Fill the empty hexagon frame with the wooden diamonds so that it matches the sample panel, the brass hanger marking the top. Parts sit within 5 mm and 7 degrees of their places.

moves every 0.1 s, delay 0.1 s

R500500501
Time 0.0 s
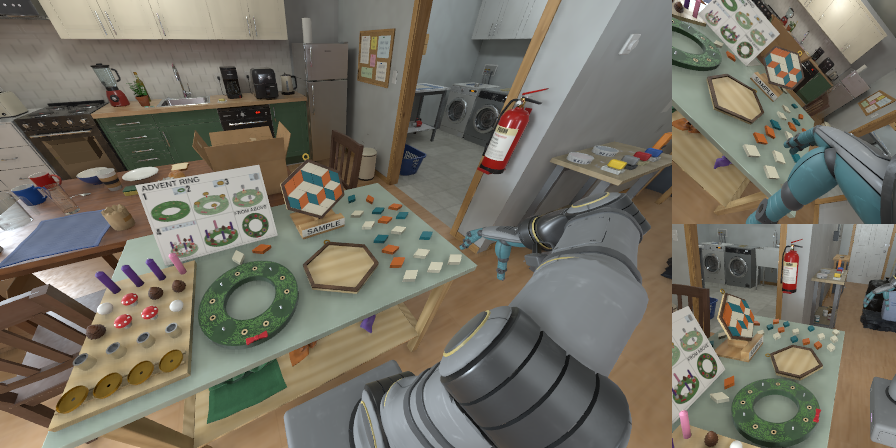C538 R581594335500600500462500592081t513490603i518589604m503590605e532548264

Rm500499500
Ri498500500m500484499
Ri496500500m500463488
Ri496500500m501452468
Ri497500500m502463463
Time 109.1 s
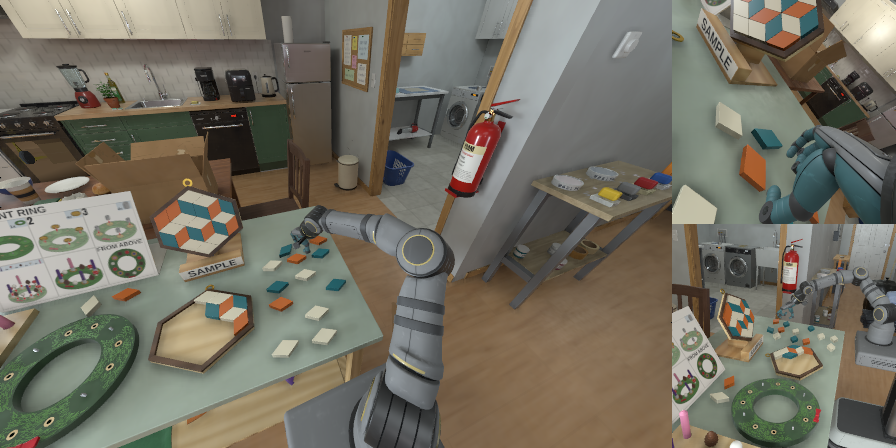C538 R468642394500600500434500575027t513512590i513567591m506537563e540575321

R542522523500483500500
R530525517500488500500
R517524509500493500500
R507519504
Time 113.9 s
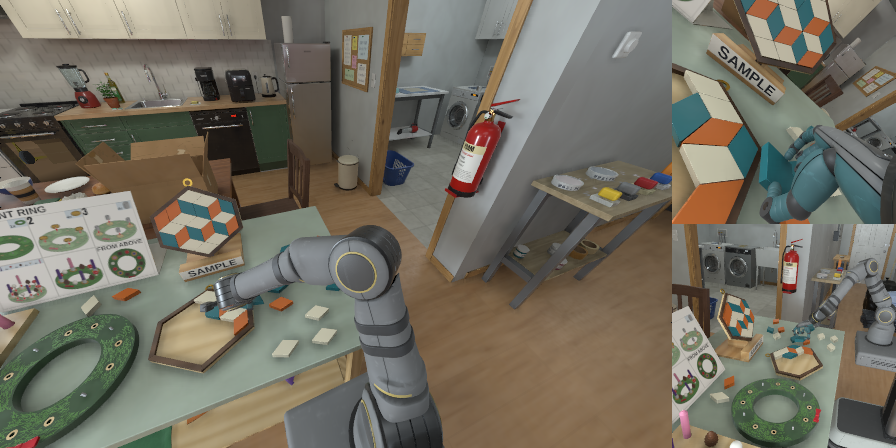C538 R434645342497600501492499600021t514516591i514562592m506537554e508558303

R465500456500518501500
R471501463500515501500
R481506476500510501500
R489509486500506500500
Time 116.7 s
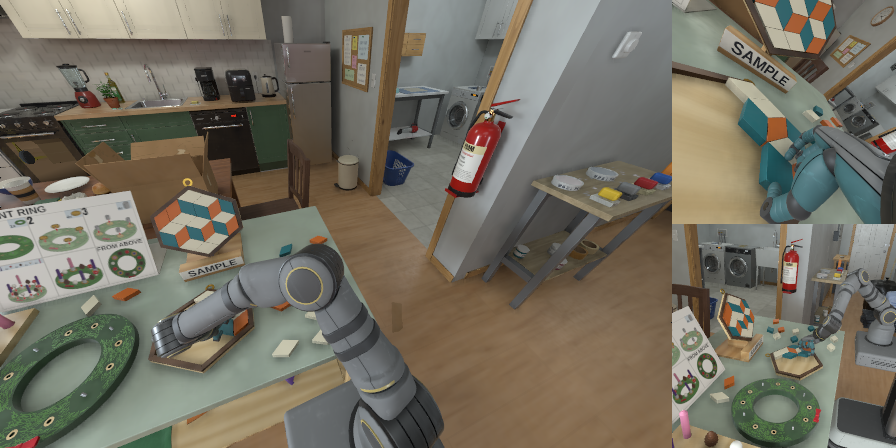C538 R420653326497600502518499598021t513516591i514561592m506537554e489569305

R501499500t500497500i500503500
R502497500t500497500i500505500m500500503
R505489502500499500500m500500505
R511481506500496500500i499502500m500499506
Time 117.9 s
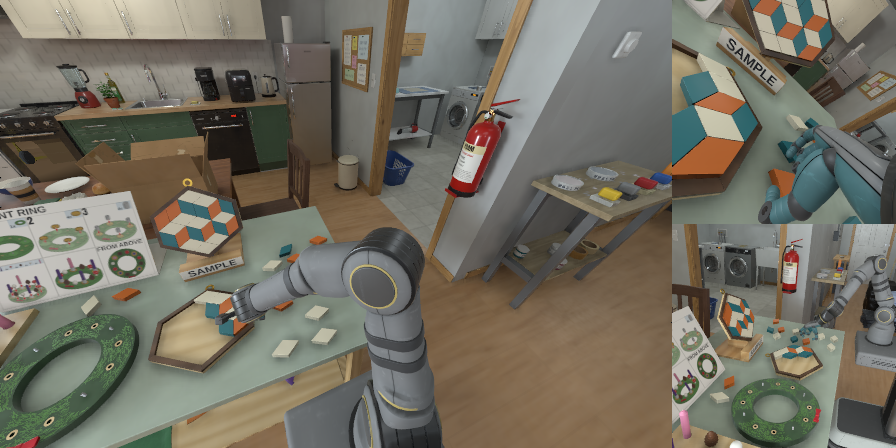C538 R447647340498600501479498598027t514512591i513567592m506537562e514552293

R553500526499478499500
R545500523499481499500
R539500521500483500500
R542501522500483500500
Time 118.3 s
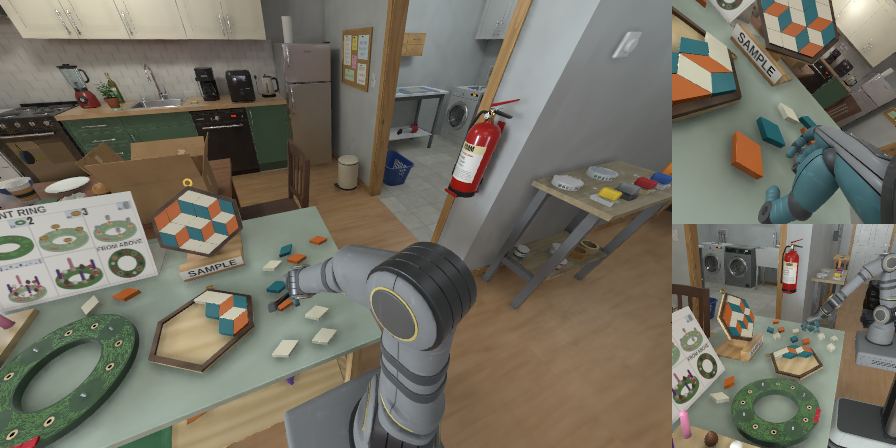C538 R466648349499600500454500589027t513512591i513567592m506537562e520549283

R547499525500480500500
R554497529501478500500
R557496531501477500500
R554501528501479500500
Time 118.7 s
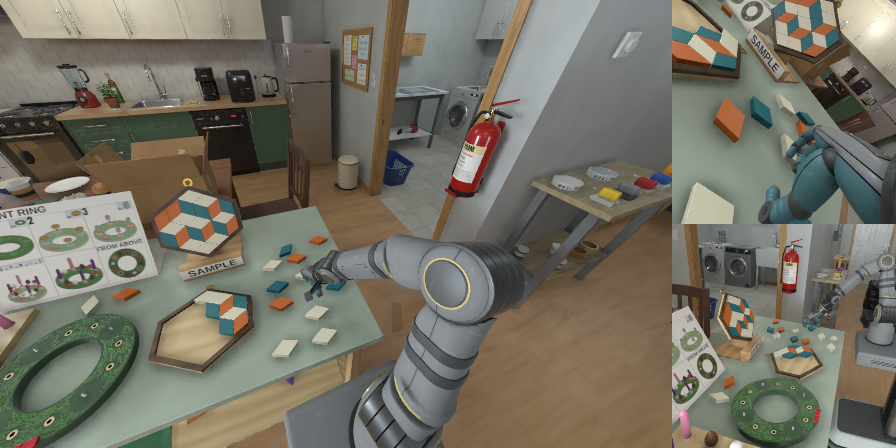C538 R480648356499600499436500577027t513512591i513567592m506537562e542554292

R545510523500482499500
R531517515500487499500
R516519508
R506515503
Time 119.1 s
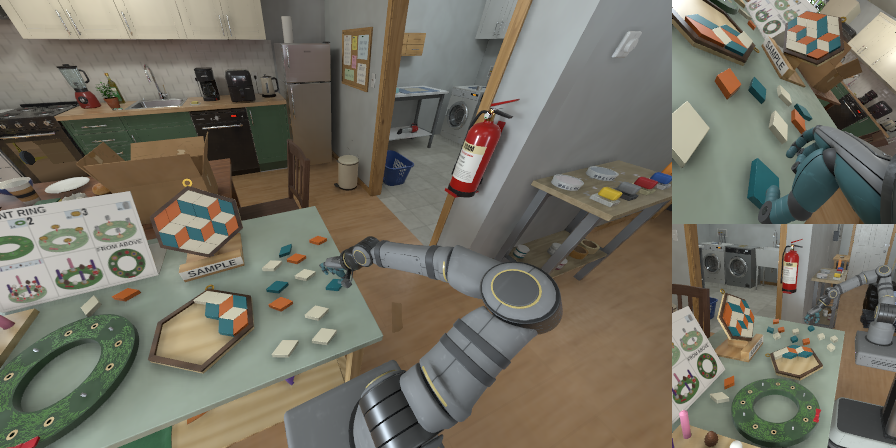C538 R496650364499600499421500561027t513512591i513567592m506537562e567573297

R501509501
hold
hold
hold
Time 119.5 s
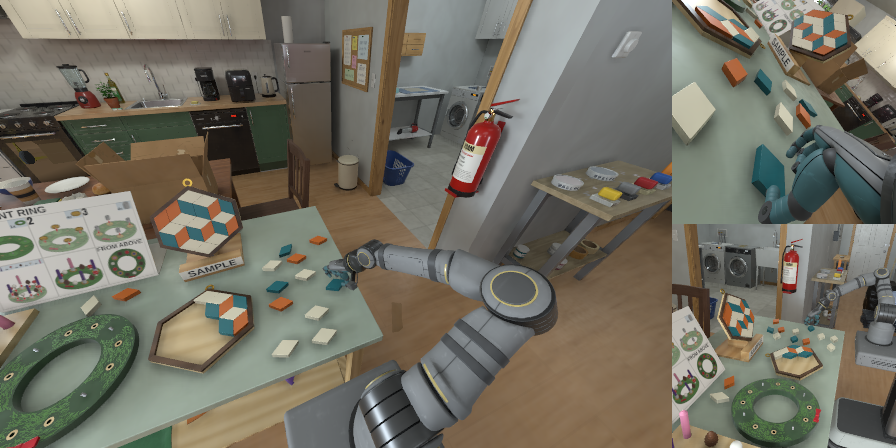C538 R498654365500600500419500559027t513512591i513567592m506537562e569576299

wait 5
R499501500
hold
hold
hold
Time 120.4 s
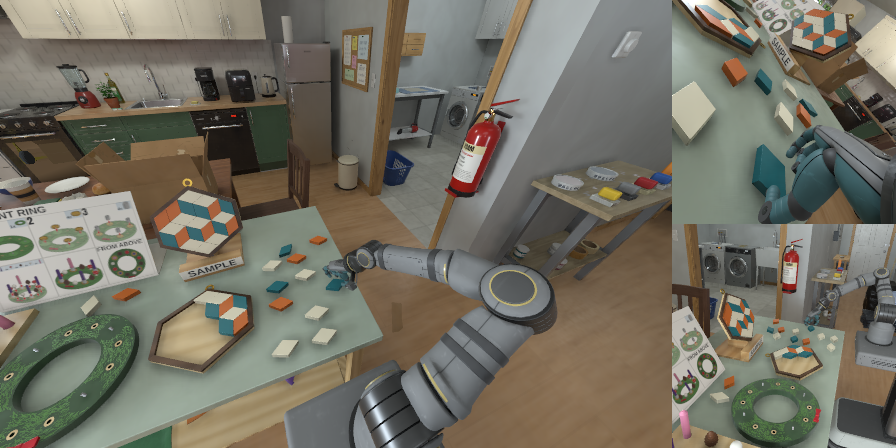C538 R498654365500600500419500559027t513512591i513567592m506537562e568576299

R499503499
R499506498
R499508498
R499508499
hold
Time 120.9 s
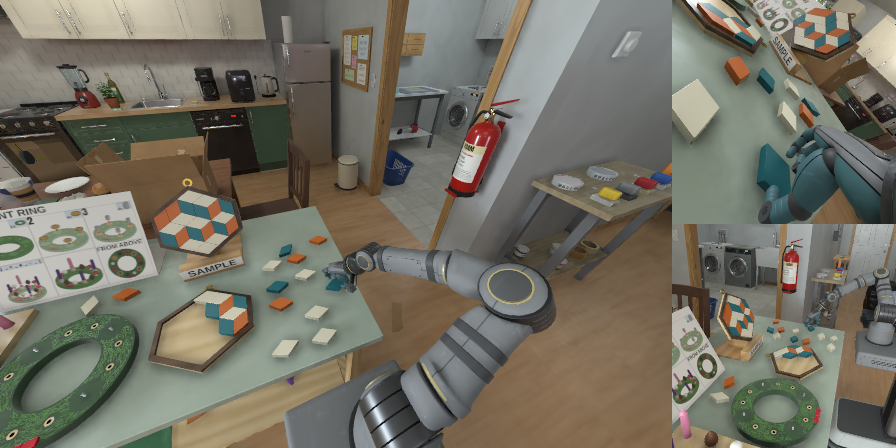C538 R497656365500600500419500559027t513512591i513567592m506537562e568576299

hold
R500501501
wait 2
Rt500503500i501497500
Rt500505500i501495500
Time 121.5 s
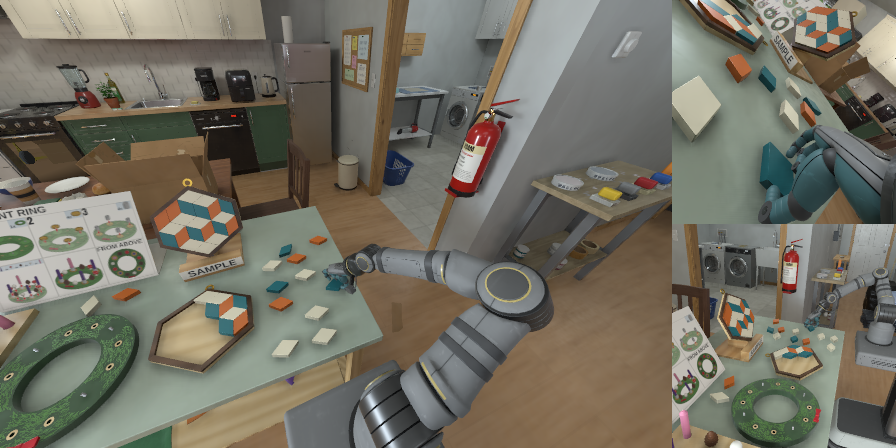C538 R497657365500600500419500559027t513512591i513567592m506537562e568576300

Ri501495500
Ri500495500
Rt500499500i500499500
Rt500500499i500497498m500500499
R500498500t500502499i501496498m500500497
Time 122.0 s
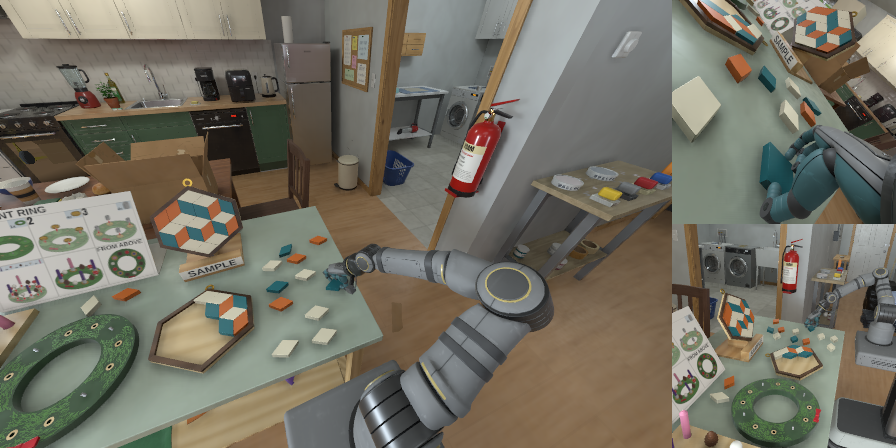C538 R497657365500600500419500559021t513515591i514562592m506537562e568576300

R500489500
R498479499t500504499i500496499m500500497
R486470497500504500500m500500497
R472467493500509500500
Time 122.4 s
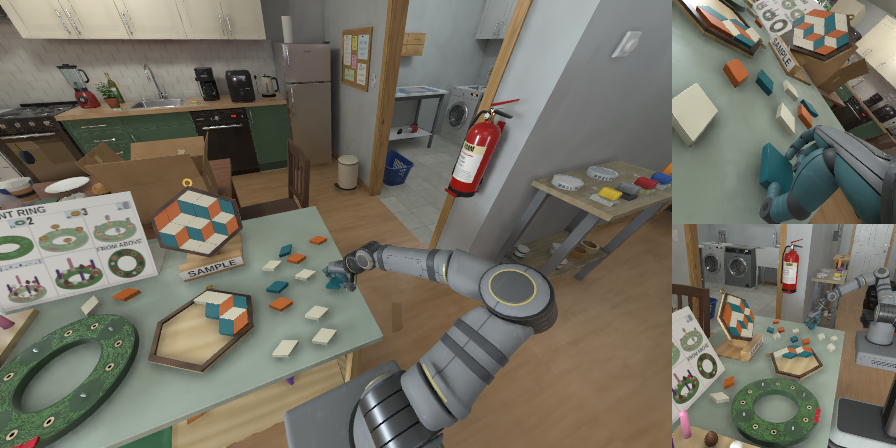C538 R497653364500600500419500559021t514515591i514561591m506537559e568575299

R454476489500514500500i501495499m500500497
R442488486500517501500
R437498484500518501500
R439500485500519501500m500501498e406462485
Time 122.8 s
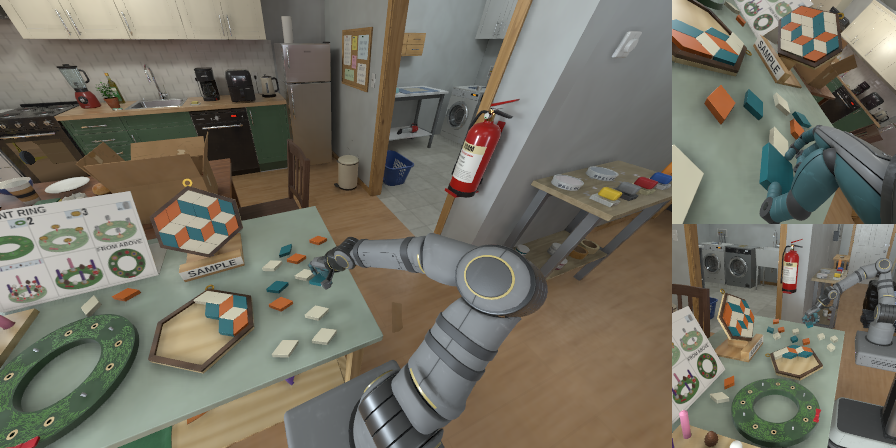C538 R485646361500600500428500569021t514516591i514561592m506537556e553561296

R442499486501518501500e419476484
R444497487501518501500e438489489
R443497486501517501500
R440498485500518501500
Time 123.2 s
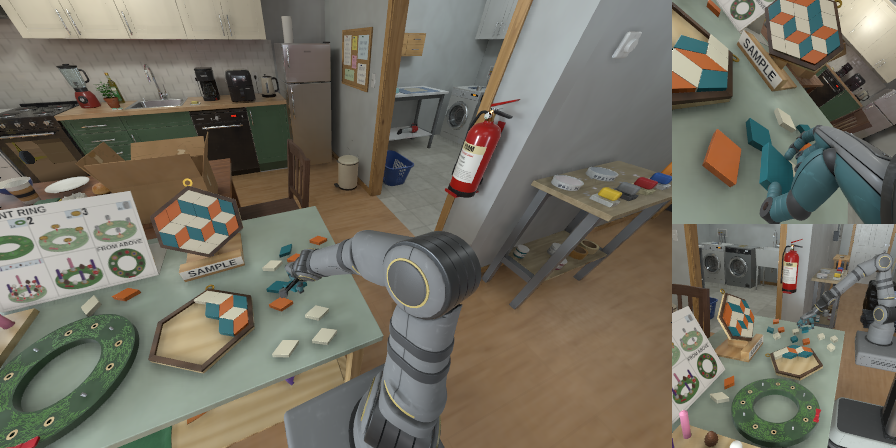C538 R463646356499600500446500584021t514516591i514561592m506538554e526551292

R436499485501520501500
R433499484501521502500
R432500483501521502500
R432499483500521502500
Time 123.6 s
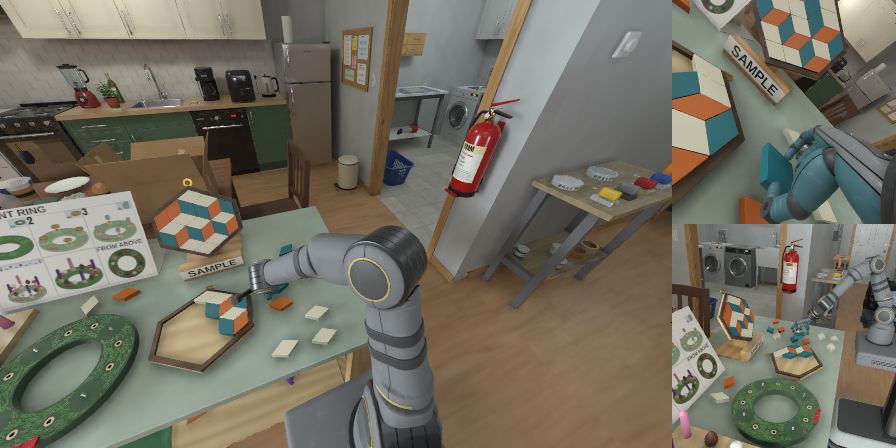C538 R442646351499600501467499594021t514516591i514562592m506538554e514554297

R433500483500520501500
R433500483500520501500e446538519
R435500483500520501500
R437500484500520501500
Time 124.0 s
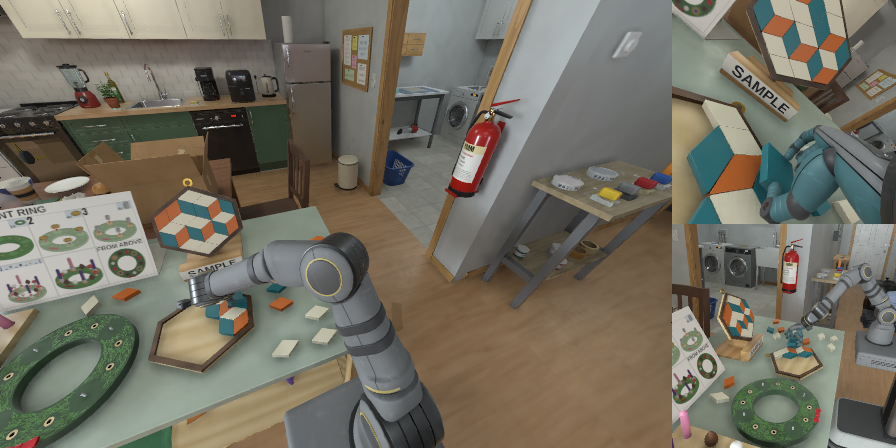C538 R419646345498600501490499600021t514516591i514561592m506538554e498564306

R442500486500518501500
R450501488500516501500
R461502490500512501500
R475506494500508501500
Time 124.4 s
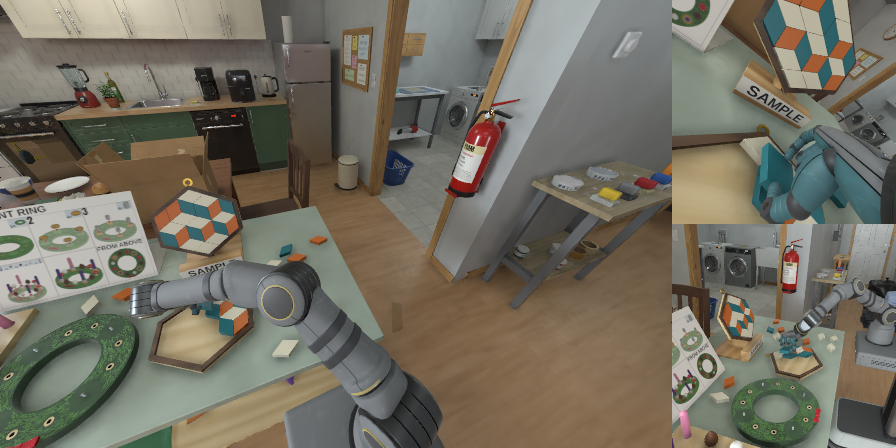C538 R400646340498600501511499599021t514516591i514561592m506538554e479579305

R487508497501504501500
hold
hold
R500499500500500501500
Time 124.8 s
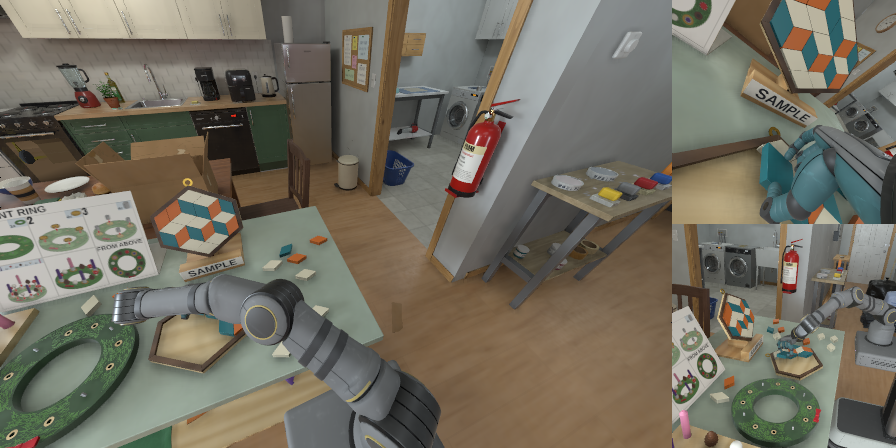C538 R395649339497600502517499599021t514516591i514561592m506538554e471588301

R500499500
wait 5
R501499501
hold
R502499501
hold
hold
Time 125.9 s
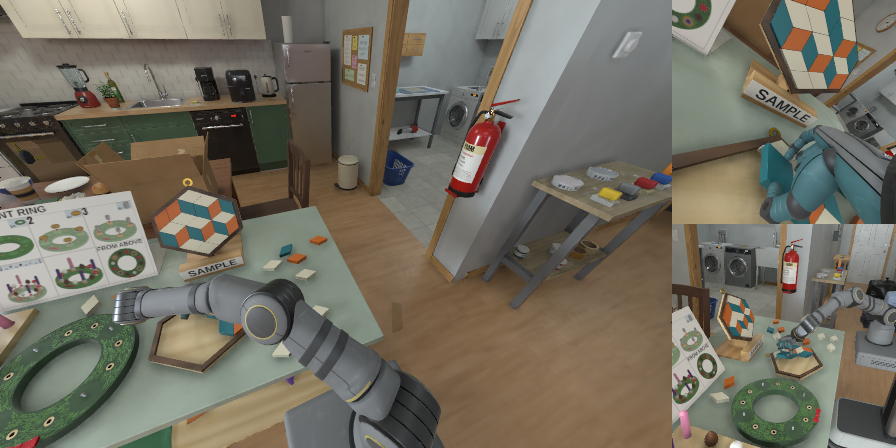C538 R395648339497600502517499599021t514516591i514561592m506538554e471588301

hold
R500503500500501500500
R500508500
R500512500
R500512501499501501500
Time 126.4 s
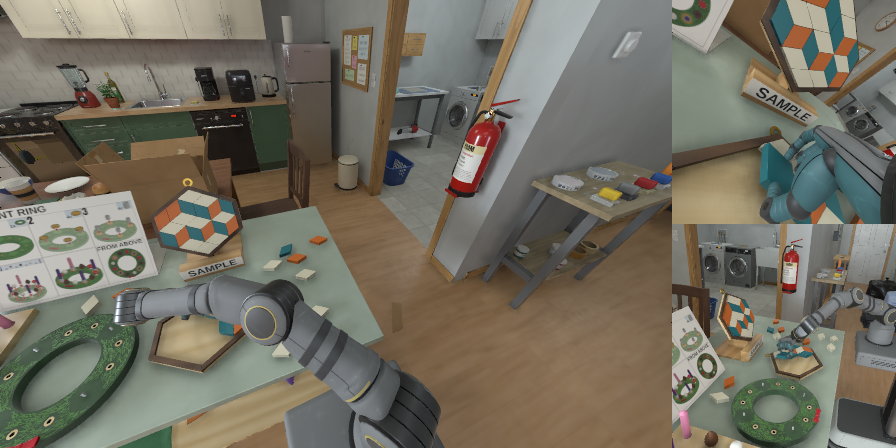C538 R394649339497600502517499598021t514516591i514561592m506538554e471588301

R501509503
R501504505
R502501506500500500500
hold
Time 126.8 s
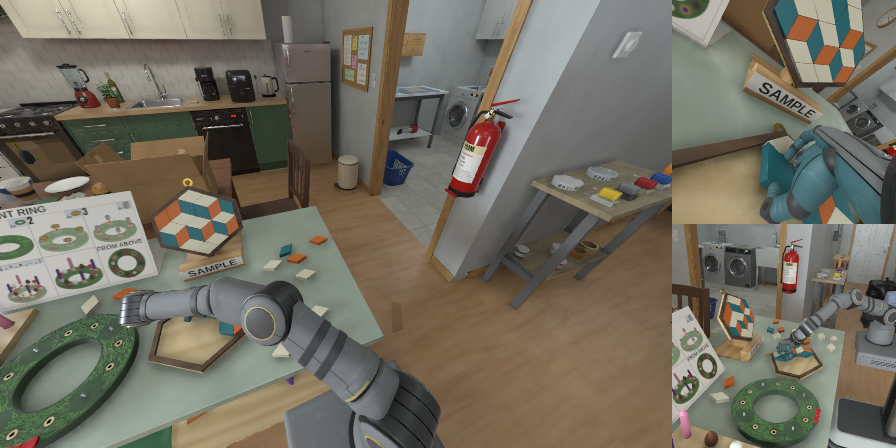C538 R394653340496600501518500598021t514516591i514561592m506538554e470590301

hold
hold
hold
Rt500502499i500497499
Rt499500500i500499500
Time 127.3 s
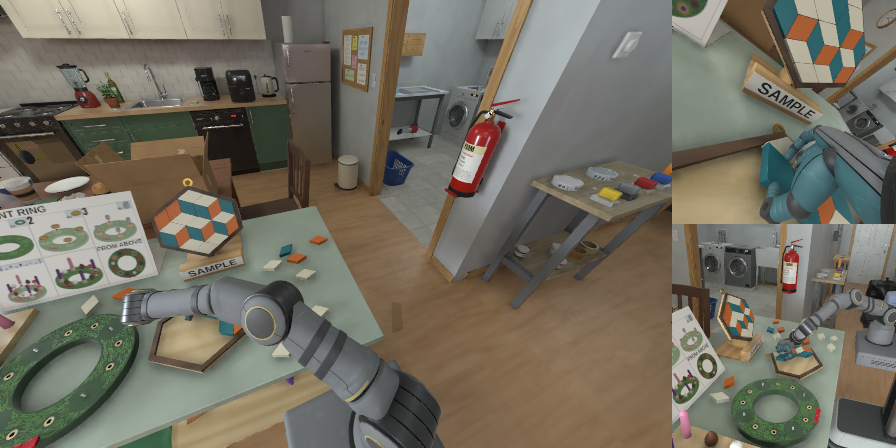C538 R395653340496600501518500598021t514516591i514561592m506538554e470590302

Rt500499500i500501500
Rt500498500i500502500
R501499501t500497500i500503500
R501497501t499496500i499505500m500500501
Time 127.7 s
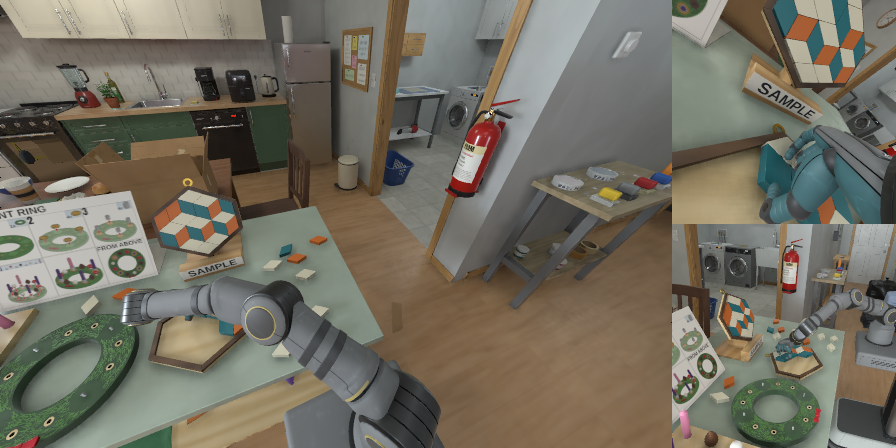C538 R395653340496600501518499598023t513514591i514563592m506538554e471590302

R503490503t500498500
R508482506m500499503
R522482518500501500500m500499505
R536488529m500499506e528475520
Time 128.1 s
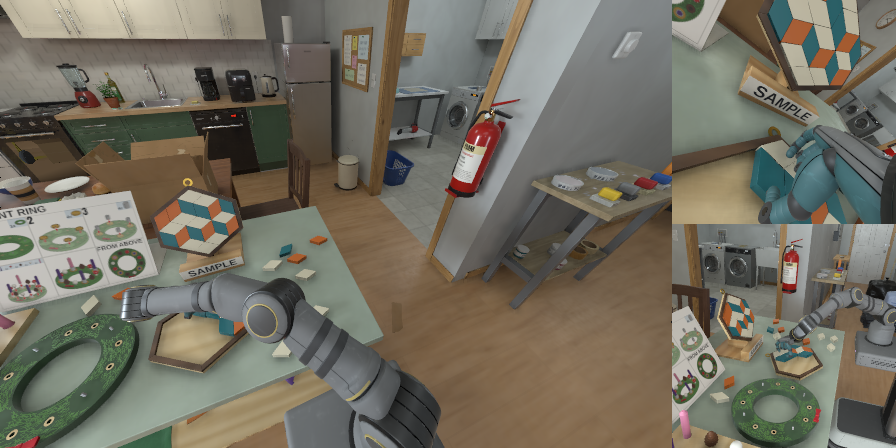C538 R395651341496600501518499598028t513512591i513567592m506537555e471588302

R548495539500502499500e535475524
R552498542499502499500m500500503
R554499544
R554499544499502499500
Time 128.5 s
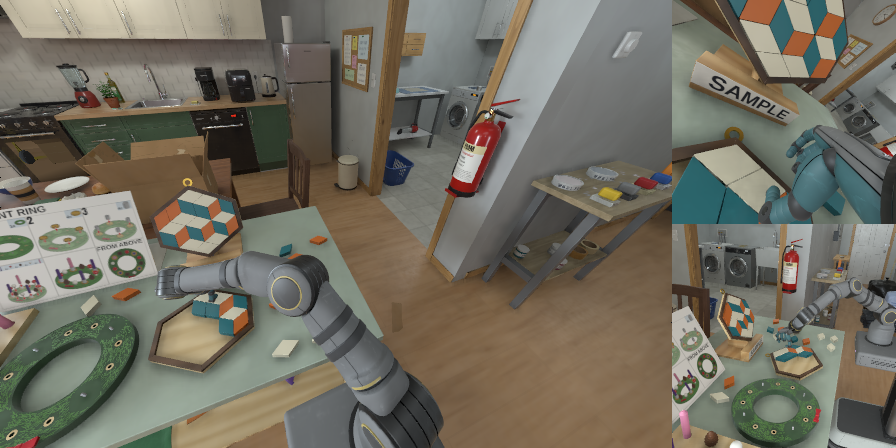C538 R411648354497600501520499598027t513512591i513567592m506536561e482580309

R555500544500502499500
R554500544500503499500
R554499543e531489511
R554499544499502499500e530492511
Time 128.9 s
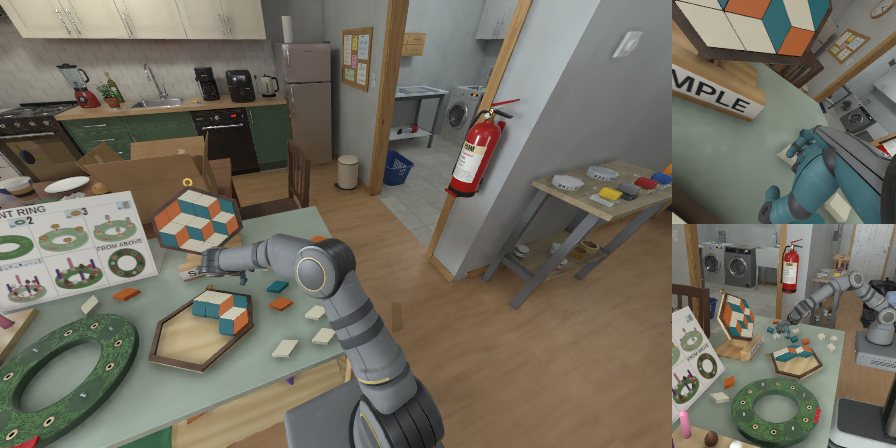C538 R429648369498600501522500597027t513512591i513567592m506536562e493573313

R554499544499502499500e529495511
R553499543499502499500m500500501e526496509
R551500541500502499500e524498509
R548501539500502499500e521501509
